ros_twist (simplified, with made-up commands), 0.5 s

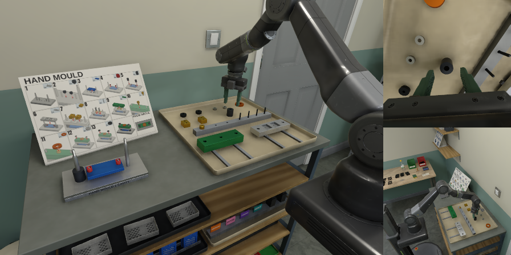R 715 -85 76, 0 0 -100, -87 -50 0, 52. Base. Camera -113 575 499, 77 -42 -48, -46 -89 3

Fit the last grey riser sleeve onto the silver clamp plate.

twist: {linear: {x: 0.001, y: 0.004, z: -0.006}, angular: {x: 0.00, y: 0.00, z: 0.00}}
gripper: {position: 0.052}
cmd_vel: {linear: {x: 0.000, y: 0.000}, angular: {z: 0.000}}
